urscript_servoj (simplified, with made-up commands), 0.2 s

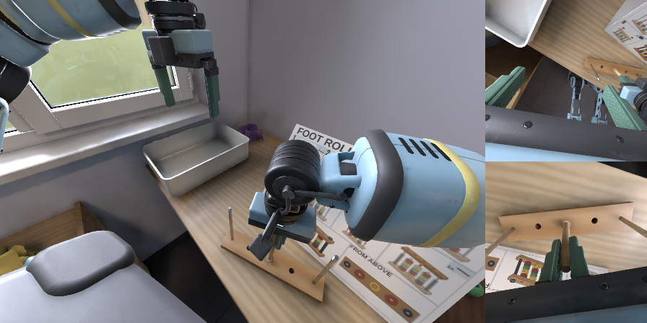R joints 132 5 -95 103 -81 84 -91, 396 59 874, -1 1 -100, -14 99 1, 11. L joints 163 51 -98 97 -61 110 -130, 458 295 1117, 0 0 -100, 0 -100 0, 110. Torso joints 324. Base. Head 28 39. Camera 215 41 1236, 68 37 -63, 48 -88 0
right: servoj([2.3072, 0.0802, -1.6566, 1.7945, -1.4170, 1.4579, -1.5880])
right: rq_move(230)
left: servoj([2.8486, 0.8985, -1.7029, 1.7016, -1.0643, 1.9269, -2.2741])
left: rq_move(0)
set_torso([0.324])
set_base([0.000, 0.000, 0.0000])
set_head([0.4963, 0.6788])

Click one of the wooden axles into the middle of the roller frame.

right: servoj([2.2856, 0.0779, -1.6766, 1.7956, -1.4425, 1.4411, -1.5848])
right: rq_move(240)
left: servoj([2.8476, 0.8981, -1.7034, 1.6997, -1.0651, 1.9267, -2.2758])
